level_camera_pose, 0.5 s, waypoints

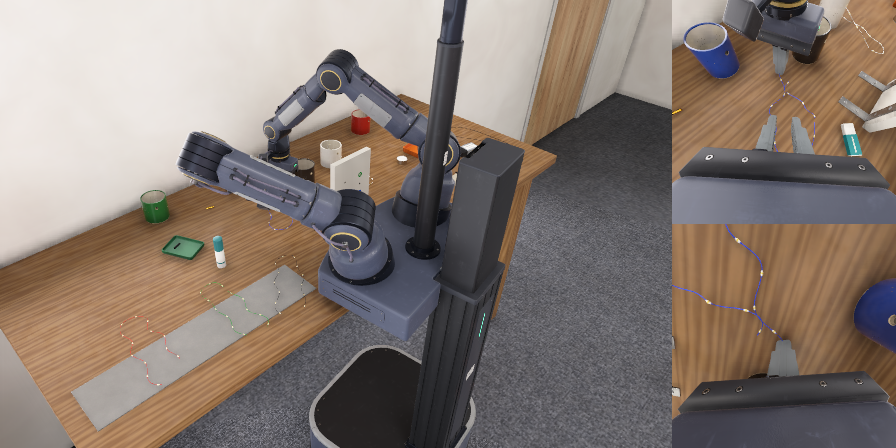R -171 999 1498, 0 100 -1, -90 0 43, 0. L -181 936 1343, 11 73 68, 99 0 -15, 21. Base. Camera 1011, 1 61 80, 100 -1 0
R457750624500600499410500543000 L455734586511573568599500485021 B500500500

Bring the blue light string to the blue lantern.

R457750625500600499410500543000 L469739593473566570593500536021
